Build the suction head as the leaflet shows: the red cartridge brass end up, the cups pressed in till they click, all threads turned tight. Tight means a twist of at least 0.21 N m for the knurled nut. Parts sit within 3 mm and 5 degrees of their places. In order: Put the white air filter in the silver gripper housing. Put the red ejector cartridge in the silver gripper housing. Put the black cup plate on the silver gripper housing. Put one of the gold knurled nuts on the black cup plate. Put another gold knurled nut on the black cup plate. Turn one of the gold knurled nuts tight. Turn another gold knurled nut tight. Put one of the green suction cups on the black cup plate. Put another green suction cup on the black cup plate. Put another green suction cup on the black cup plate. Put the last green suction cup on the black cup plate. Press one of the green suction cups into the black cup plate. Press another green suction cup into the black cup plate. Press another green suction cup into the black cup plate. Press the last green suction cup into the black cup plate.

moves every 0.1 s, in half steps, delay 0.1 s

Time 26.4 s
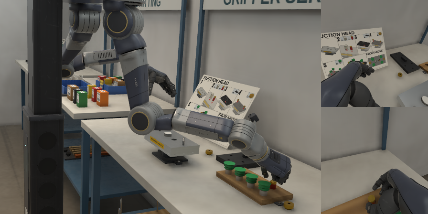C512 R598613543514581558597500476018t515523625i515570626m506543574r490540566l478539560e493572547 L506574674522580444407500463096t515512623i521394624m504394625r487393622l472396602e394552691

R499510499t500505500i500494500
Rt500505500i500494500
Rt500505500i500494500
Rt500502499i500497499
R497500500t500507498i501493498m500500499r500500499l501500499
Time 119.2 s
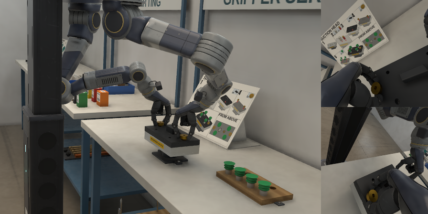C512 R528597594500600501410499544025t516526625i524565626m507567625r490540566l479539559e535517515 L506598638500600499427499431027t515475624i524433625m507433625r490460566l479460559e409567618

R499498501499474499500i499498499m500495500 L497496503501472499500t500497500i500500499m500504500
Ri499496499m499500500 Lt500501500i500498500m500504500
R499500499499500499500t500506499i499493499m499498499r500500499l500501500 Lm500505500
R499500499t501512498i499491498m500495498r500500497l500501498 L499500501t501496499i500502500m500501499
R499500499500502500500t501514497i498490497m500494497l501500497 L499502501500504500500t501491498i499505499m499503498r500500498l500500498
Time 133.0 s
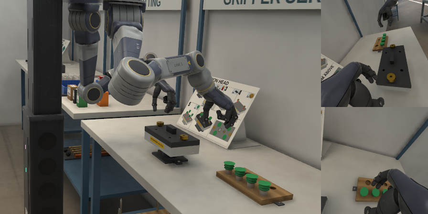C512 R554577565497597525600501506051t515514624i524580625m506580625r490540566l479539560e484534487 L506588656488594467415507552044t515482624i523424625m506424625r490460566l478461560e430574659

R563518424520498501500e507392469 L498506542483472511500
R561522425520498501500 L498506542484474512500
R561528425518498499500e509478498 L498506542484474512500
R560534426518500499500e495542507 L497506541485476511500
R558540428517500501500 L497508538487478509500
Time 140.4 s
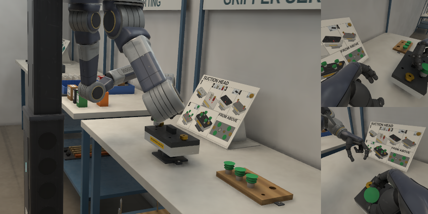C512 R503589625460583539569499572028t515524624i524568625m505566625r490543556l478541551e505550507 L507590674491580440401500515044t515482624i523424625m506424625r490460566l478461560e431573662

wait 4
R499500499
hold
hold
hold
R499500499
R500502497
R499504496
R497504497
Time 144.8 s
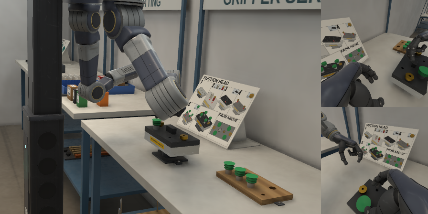C512 R511585623462583541572499569051t515514624i524580625m506580625r490540566l479539560e507548506 L506590674491580440401500515044t515482624i523424625m506424625r490460566l478461560e431573662

R580488446500518500500
R579494438500518500500
R574498435500520500500
R572502434499522499500
R570504431499522499500
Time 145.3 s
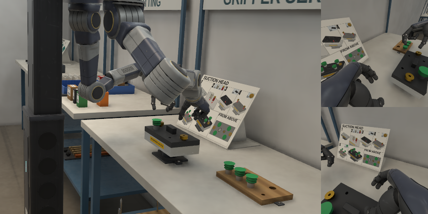C512 R534583608470583547584500555051t515514624i524580625m506580625r490540566l479539560e506534495 L506590674491580440401500515044t515482624i523424625m506424625r490460566l478461560e431573662

R568506429500522500500
R567508428500524500500e484462477
R566510426500524500500
R563510426500524500500
R561512425499524499500
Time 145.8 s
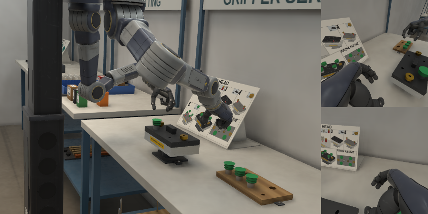C512 R554585588481583552594500535051t515514624i524580625m506580625r490540566l479539560e500524487 L507590674491580440401500515044t515482624i523424625m506424625r490460566l478461560e431573662

R559514425499522499500
R557518423500522500500
R556520422500522500500e497484494
R555522420497522500500e497492497
R550524419497522500500e493502498
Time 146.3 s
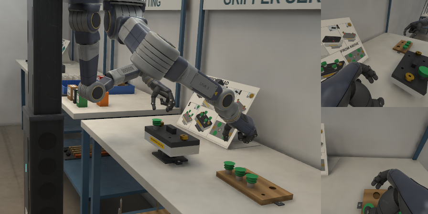C512 R569590569491583555599500516051t515514624i524580625m506580625r490540566l479539560e497518484 L506590674491580440401500515044t515482624i523424625m506424625r490460566l478461560e431573662

R545528418500520500500
R536534418500518500500
R523538425499516499500
R507540437499512499500
R495536456499508499500
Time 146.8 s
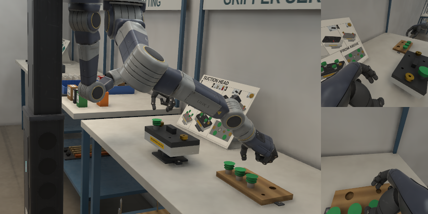C512 R582600545502584555600500497051t515514624i524580625m506580625r490540566l479539560e491526485 L507590674491580441401500515044t515482624i523424625m506424625r490460566l478461560e431573662

R487530477
R488518492500502500500
R494506500500502500500
hold
hold
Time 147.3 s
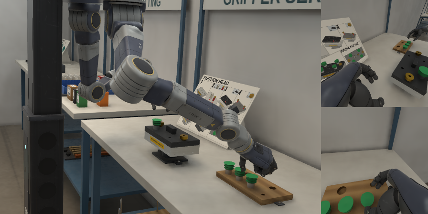C512 R580606540504584555600500493051t515514624i524580625m506580625r490540566l479539560e485533486 L506590674491580440401500515044t515482624i523424625m506424625r490460566l478461560e431573662

hold
hold
hold
R496496501e504490496
hold
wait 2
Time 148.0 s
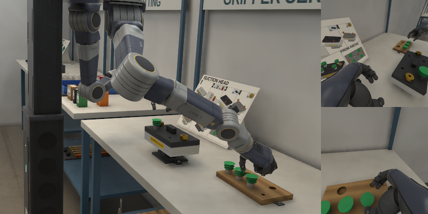C512 R580605540504584554600500493051t515514624i524580625m506580625r490540566l479539560e486532486 L507590674491580440401500515044t515482624i523424625m506424625r490460566l478461560e431573662

R498508510
R499520520
R498530518
R498534510t500504500i500496500m500496500
R498528504t500505500i500495500m500495500
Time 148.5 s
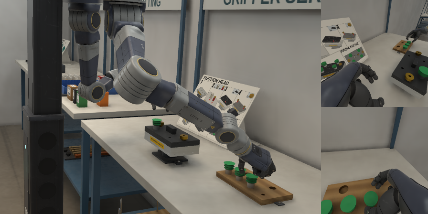C512 R580610543503584555600500493051t515514624i524580625m506580625r490540566l479539560e487534487 L507590674491580441401500515044t515482624i523424625m506424625r490460566l478461560e431573662

R499518501t500505500i500495500m500495500
R497508500t500504500i500495500m500495500
Rt500504500i500495500m500495500
Rt500504500i500495500m500495500
Rt500504500i500495500m500495500
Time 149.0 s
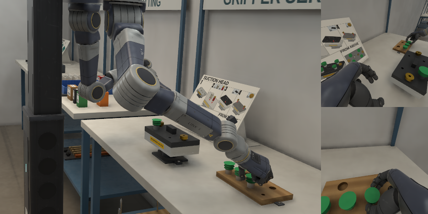C512 R580615544504584555600500493038t515520625i524573625m506573625r490540566l479539560e487539490 L507590674491580441401500515044t515482624i523424625m506424625r490460566l478461560e431573662

Rt500505500i500495500m500495500
Rt500500499i500499500m500495500
R497500500t500508498i499497499m500498499r500500499l500500499
Rt501516496i499493498m500495497r500500497l500500498
Rl501500497
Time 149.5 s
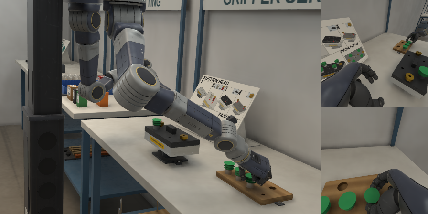C512 R580615543504584554600500493031t515522624i524569626m507567626r490540566l479539559e487539490 L507590674491580440401500515044t515482624i523424625m506424625r490460566l478461560e431573662

Rr500500497
R499496501i499493498m499494498r500500497l501501497
R499484501r500500497
R499472501r500500497l500500498
R493456507t502514497r500500497l500500498e517448477
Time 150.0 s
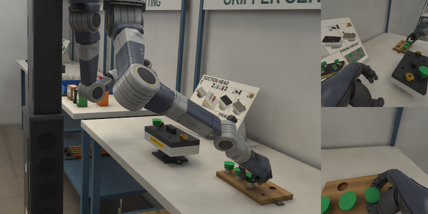C512 R580613543504584554600500493029t515524624i524568625m506568625r490540561l479540555e487538489 L507590674491580440401500515044t515482624i523424625m506424625r490460566l478461560e431573662

R485446516e523428471
R477448529t502515497r500501498l500501498e518432475
R470456541t502517496i499492498m500493498e499470487
R464458552i499491498r499501498e465522500
R455456563500500500500r499501499l500501499
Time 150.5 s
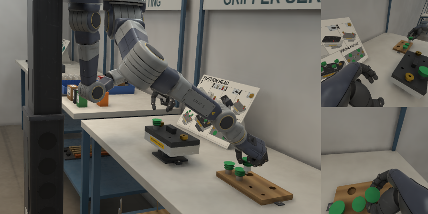C512 R576601549504584554600500494029t515524624i524569625m506568625r490541558l479540552e490524484 L507590674491580440401500515044t515482624i523424625m506424625r490460566l478461560e431573662

R446458574t502517496m500492498e447566522
R443462580t502519495i499490497m500491497r500501499l500501499e469546520
R443466582r500501499e492528515
R443472582r500502499e501530518
R441476584e509532522
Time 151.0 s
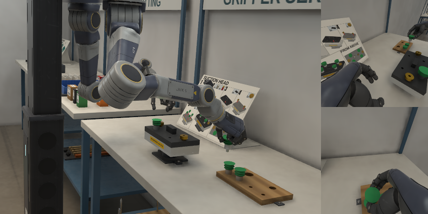C512 R562591570504584554600500493028t515524624i524568625m506567625r490542556l478542551e478538488 L506590674491580440401500515044t515482624i523424625m506424625r490460566l478461560e431573662

R440478585e527524521
R440478585497500500500e546522523
R441480584e560522530
R440484585e572522537
R438488586e564538555
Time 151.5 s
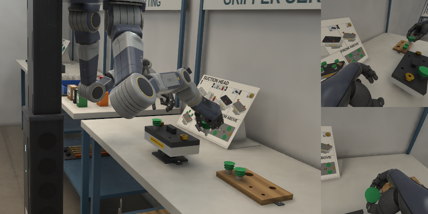C512 R546584593504585553600500493028t515524624i524568625m506567625r490543556l478542551e487545495 L506590674491580441401500515044t515482624i523424625m506424625r490460566l478461560e431573662

R438490586e539560575
R438492586
R438496584
R441502581
R446510577
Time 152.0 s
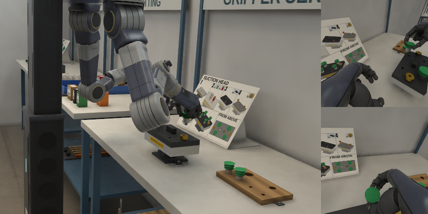C512 R529582617504585553600500493028t515524624i524568625m506567625r490543556l478542551e496561516 L507590674491580441401500515044t515482624i523424625m506424625r490460566l478461560e431573662

R453518562
R465522545
R481524523
R494524505
R499514499
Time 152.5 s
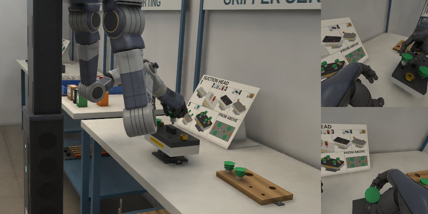C512 R519587632504585553600500493028t515524624i524568625m506567625r490543556l478542551e489570533 L506590674491580440401500515044t515482624i523424625m506424625r490460566l478461560e431573662

hold
hold
hold
R499498499499500499500
R497500500497500500500
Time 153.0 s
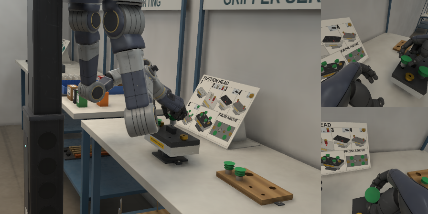C512 R519589633504585553600500493028t515524624i524568625m506567625r490543556l478542551e490570532 L506590674491580440401500515044t515482624i523424625m506424625r490460566l478461560e431573662

R496500501496500501500
R497500500496500501500
R497502500
R499504499
R499504499
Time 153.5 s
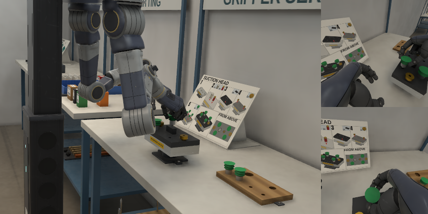C512 R518590633503586550600500493028t515524624i524568625m506567625r490543556l478542551e488571534 L506590674491580440401500515044t515482624i523424625m506424625r490460566l478461560e431573662

R499504499
R497504497
R497504497
R499506499
R499506499
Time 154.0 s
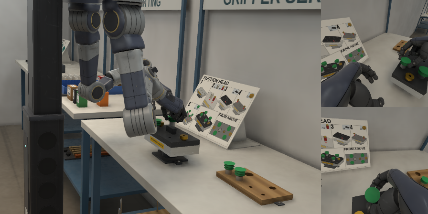C512 R518591633503586550600500493028t515524624i524568625m506567625r490543556l478542551e489570533 L506590674491580440401500515044t515482624i523424625m506424625r490460566l478461560e431573662

R499506499
R499506499
R499506499
hold
hold
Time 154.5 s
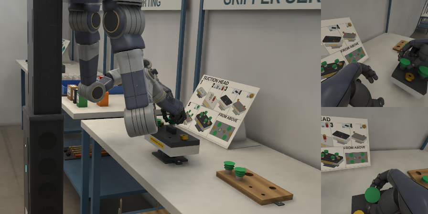C512 R518593633503586550600500493028t515524624i524568625m506567625r490543556l478542551e489570533 L506590674491580440401500515044t515482624i523424625m506424625r490460566l478461560e431573662

Rt503520495i498490498
hold
R499500499
R499500496
R499500496
hold
